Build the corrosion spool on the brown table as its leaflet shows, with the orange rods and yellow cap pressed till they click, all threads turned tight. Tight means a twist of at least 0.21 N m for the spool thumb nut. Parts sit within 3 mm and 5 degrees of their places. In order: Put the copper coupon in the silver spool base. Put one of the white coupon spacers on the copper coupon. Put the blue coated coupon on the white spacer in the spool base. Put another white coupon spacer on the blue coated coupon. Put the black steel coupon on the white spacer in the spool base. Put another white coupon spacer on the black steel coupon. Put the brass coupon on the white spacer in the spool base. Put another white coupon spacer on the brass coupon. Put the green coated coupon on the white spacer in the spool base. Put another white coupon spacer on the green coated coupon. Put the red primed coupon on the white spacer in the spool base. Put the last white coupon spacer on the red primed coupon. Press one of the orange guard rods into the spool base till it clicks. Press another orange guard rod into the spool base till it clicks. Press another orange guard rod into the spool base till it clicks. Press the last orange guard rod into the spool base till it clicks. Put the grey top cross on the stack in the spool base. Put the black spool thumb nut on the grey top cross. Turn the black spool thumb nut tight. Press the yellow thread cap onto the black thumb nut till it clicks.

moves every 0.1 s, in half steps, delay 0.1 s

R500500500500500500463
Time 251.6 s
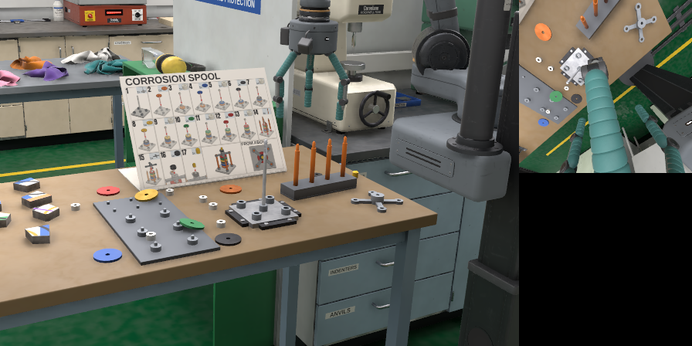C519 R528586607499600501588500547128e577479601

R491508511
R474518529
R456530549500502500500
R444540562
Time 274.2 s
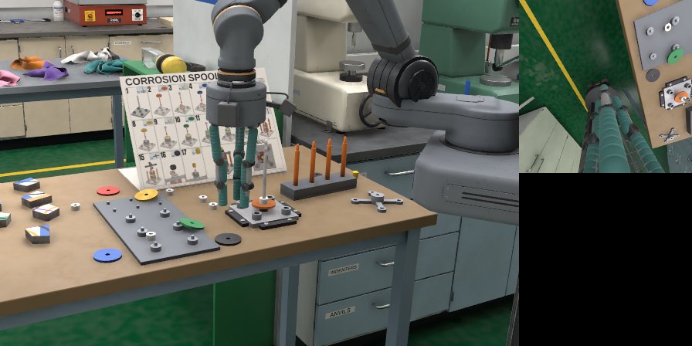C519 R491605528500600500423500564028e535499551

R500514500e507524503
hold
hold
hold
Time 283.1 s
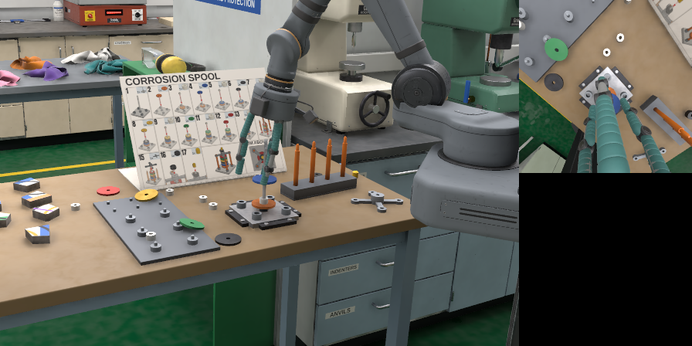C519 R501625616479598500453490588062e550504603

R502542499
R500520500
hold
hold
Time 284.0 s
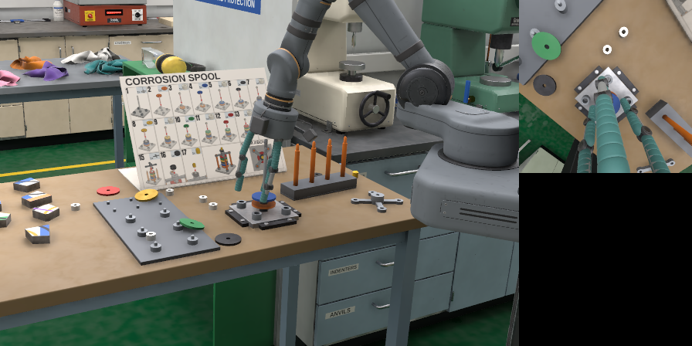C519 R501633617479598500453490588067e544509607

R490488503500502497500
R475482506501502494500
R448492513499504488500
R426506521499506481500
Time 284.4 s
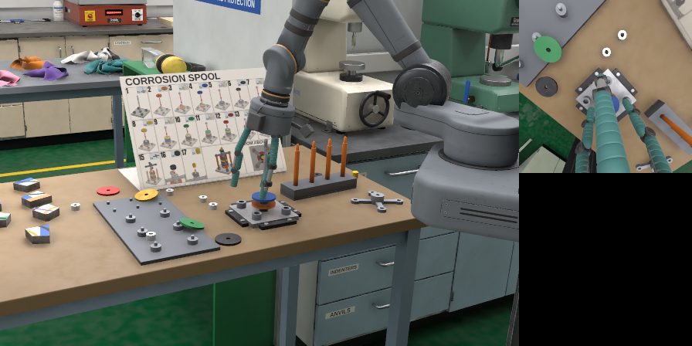C519 R498630617482598500453491588075e540510605

R414514527499508478500
R413518526500508480500
R432530519501506484500
R457542511501504492500
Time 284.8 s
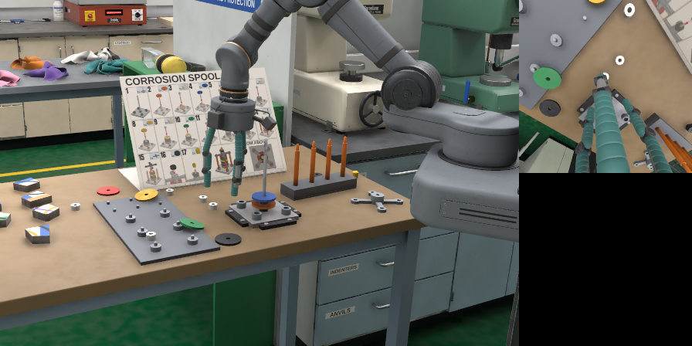C519 R480633623497600499458500591075e522524606

R477540506
R494528502501500502500
R500514500
hold
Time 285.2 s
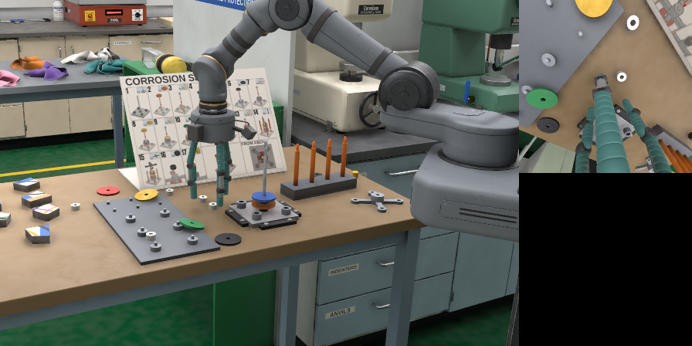C519 R476640624500600499459501591075e518530607

hold
hold
R500516500500500500460
R500530500500500500460
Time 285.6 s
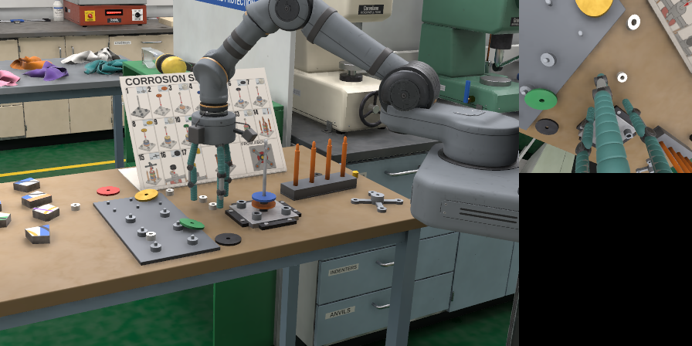C519 R476641624500600500459500591075e518530607

R500524500500500500460
R500508500500500500460
R500500500501500502460
R500500500500500500460
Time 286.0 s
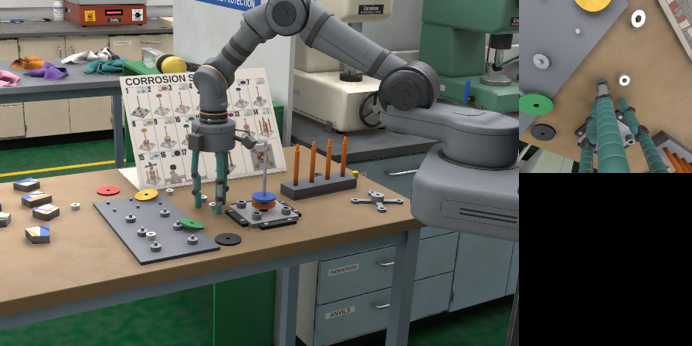C519 R476645624500600500459500591050e517532607

R500500500500500500465
hold
hold
hold
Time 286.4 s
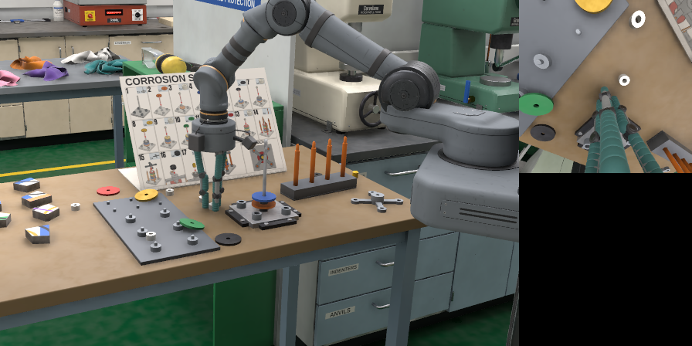C519 R476645624500600500459500591019e517532607

hold
R500496500500500500492
R502474499
R503448498
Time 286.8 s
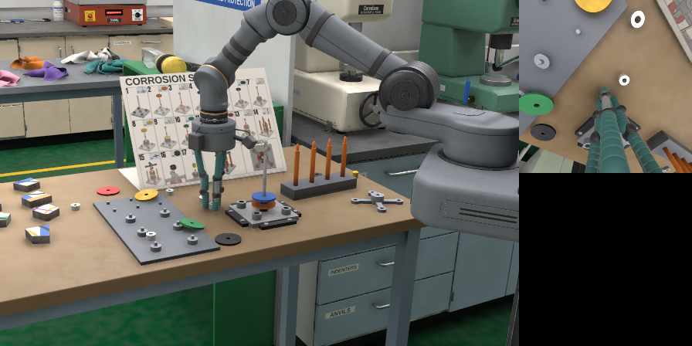C519 R476643624499600500459500591018e518531607

R509424499
R517410496
R529406492
R539408489
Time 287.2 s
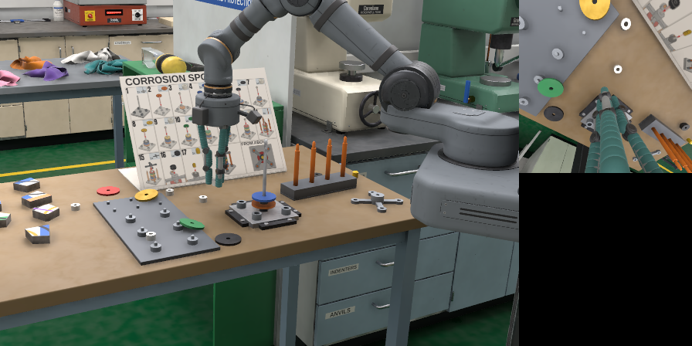C519 R480625623499600500459499591017e526519604

R551412488
R558418485
R566426482
R569432483
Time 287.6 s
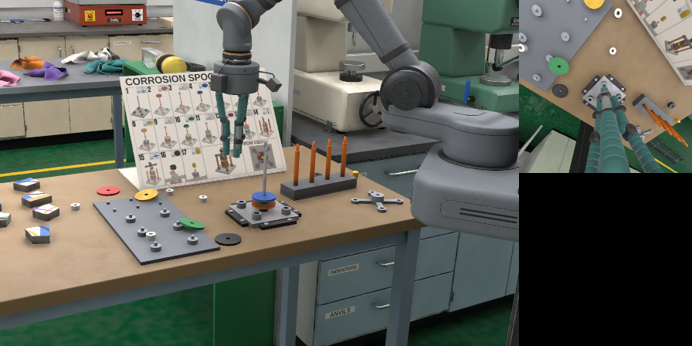C519 R490609621498600500459499591017e537509601

R561442486
R546456489
R529474492
R515486497
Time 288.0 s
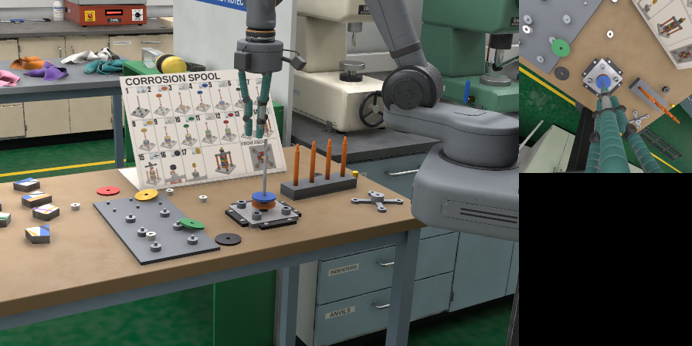C519 R501597618499600500459499591017e551500596

R506494498
hold
hold
R500500500
hold
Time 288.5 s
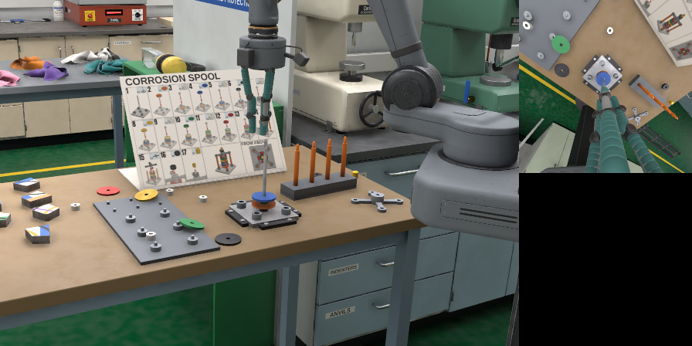C519 R503596617500600500459500591018e552499596

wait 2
R512504499
R522508497
R519508496
R509508496
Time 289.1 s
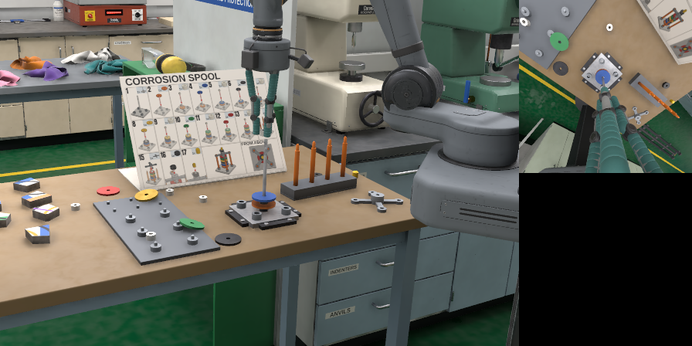C519 R505597617499600500459500591018e554499595

R502508499
R500506500
R500506500
R500508500
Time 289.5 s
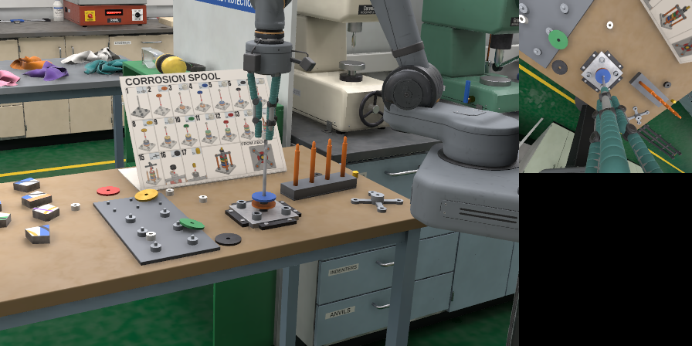C519 R506599616500600500459500591018e554499595

R500512500
R500518500
R500536500
R500558500
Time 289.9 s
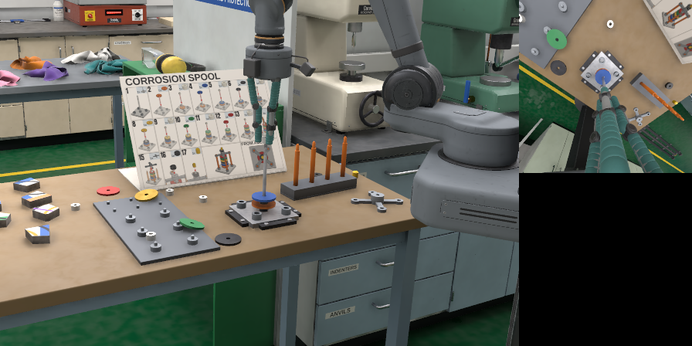C519 R506604616500600500459500591018e552500596

R500580500
R500596500
R501598502
R501588502
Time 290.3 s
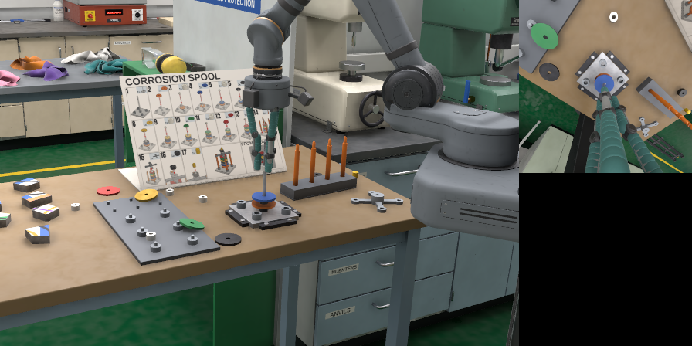C519 R506620616500600500459501591018e545504600

R501564502
R501542502
R501520502
hold
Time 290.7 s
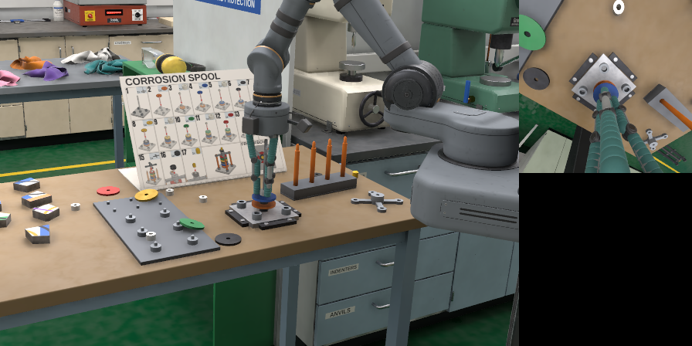C519 R506633616500600500459500591017e536510603

hold
R500498500502500499540
R500498500502500499540
R500498500500500500540
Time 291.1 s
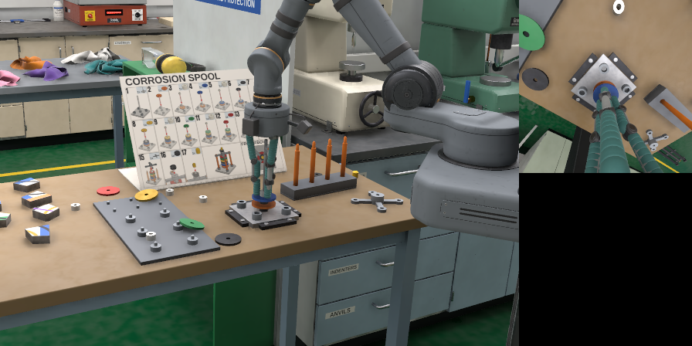C519 R506633616500600500459500591024e536510603

R500494500500500500540
R500474500500504500534
R499450498500506500500
R500424500500508500500
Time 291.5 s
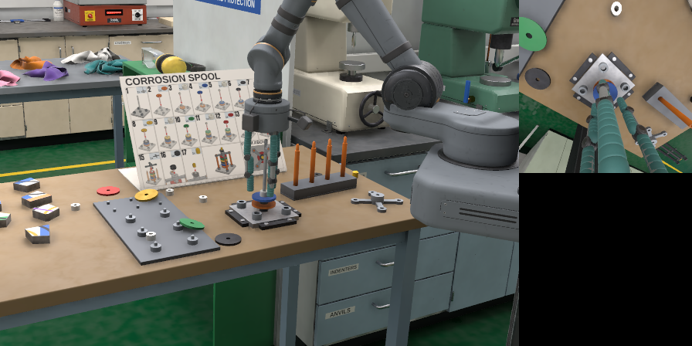C519 R506627616500600500461500592058e540507602

R500406500499512498500
R500396500499514498500e557466484
R498396497499514498500e553472484
R490402483500514500500e539480475
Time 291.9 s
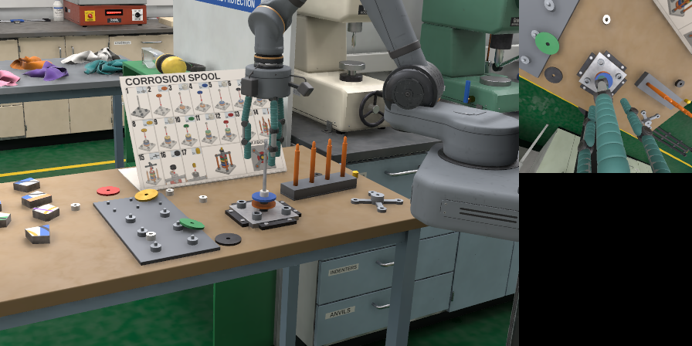C519 R506606616500600500470500595066e552500597

R480414462499514498500e522486465
R467442437499514498500
R460476423499516498500
R462526426500516497500
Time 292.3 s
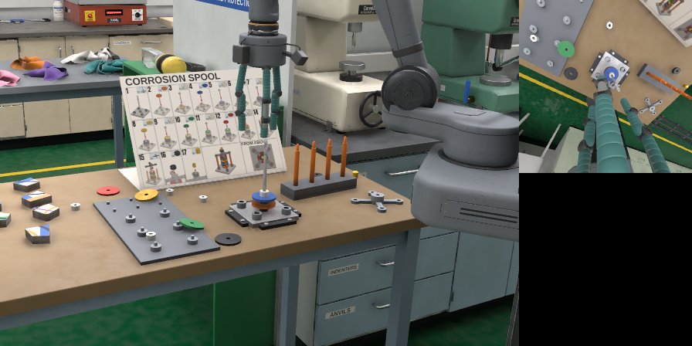C519 R501593607499600500479500598066e554498591

R469566439502514499500
R475588451500514500500
R480592458498514501500
R481594460498514501500
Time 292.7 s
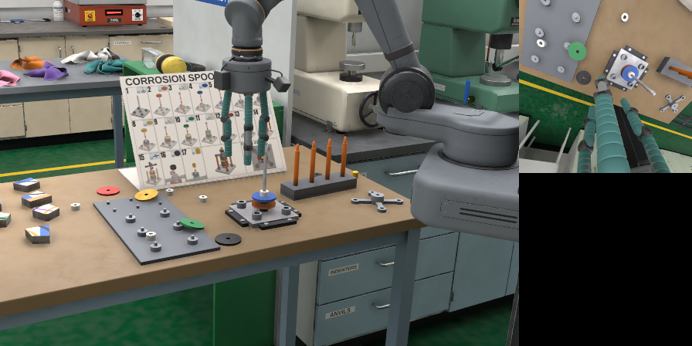C519 R494610593501600500491500600066e541502585

R479596461500512503500
R479596461500512503500
R480594462501512502500
R483584466501512502500
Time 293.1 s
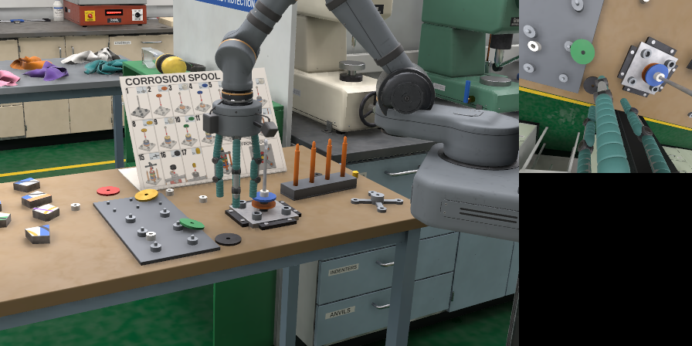C519 R490630585501600500500500600066e526510581

R485572469500510503500
R489550478500506503500
R492530489500504503500
R497512495
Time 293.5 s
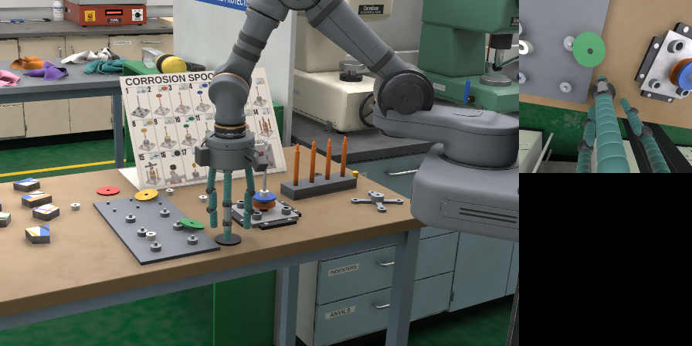C519 R487641580500600500505500600066e518517578

R499504498
R500500500500500500500
hold
hold
R500512500
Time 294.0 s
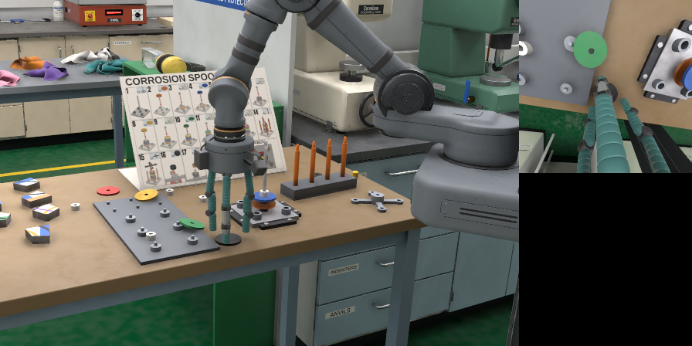C519 R487642580500600500506500600066e517518578

R500520500
R499516498
hold
R502500499
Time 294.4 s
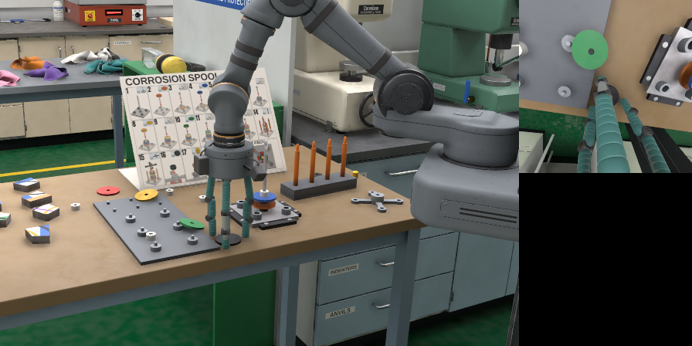C519 R487645579500600500506500600066e515520578

hold
R500500500500500500482
hold
hold
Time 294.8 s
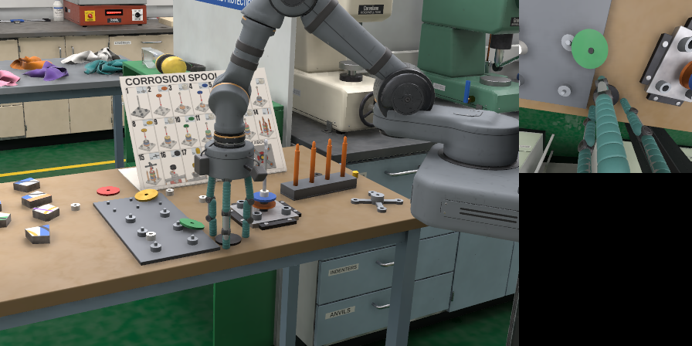C519 R487645579500600500506500600062e516520578

hold
hold
hold
R501496502500500500494
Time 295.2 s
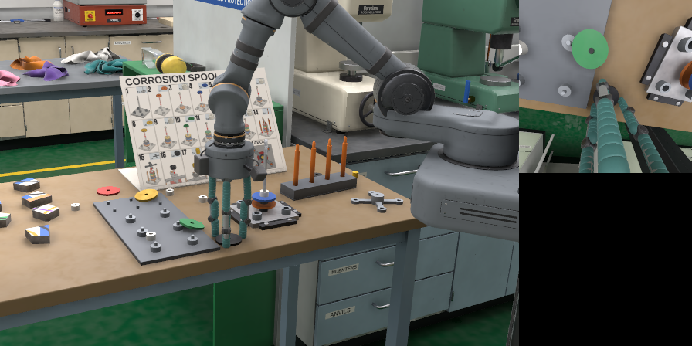C519 R487645579500600500506500600052e516520578

R501474502500492500500
R501446504500484500500
R505420511500476500500
R511406522499472498500
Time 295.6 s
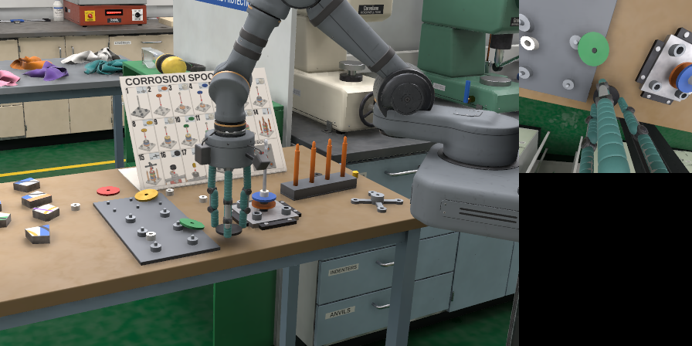C519 R487637580499600500498500600052e519516578

R517404537499470498500
R519410550499468498500
R523416560499468498500
R527422565499470498500
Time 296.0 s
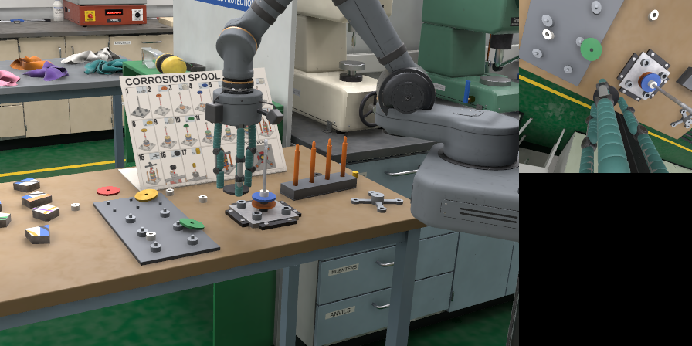C519 R491615590499600500472500596052e537504584

R529424568500470500500
R529426568500470500500
R525428566502472499500
R523440560500474497500
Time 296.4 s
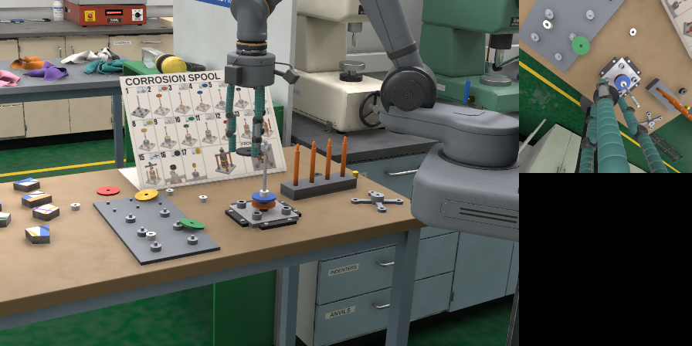C519 R498599605499600500452500588052e549499590

R515472538499480498500
R507504520500486500500
R502512506502492499500
hold
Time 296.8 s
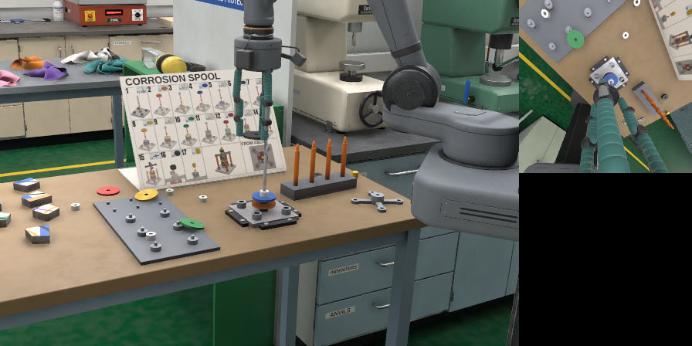C519 R500596610500600500443500582052e551499593

R500500500
hold
hold
hold
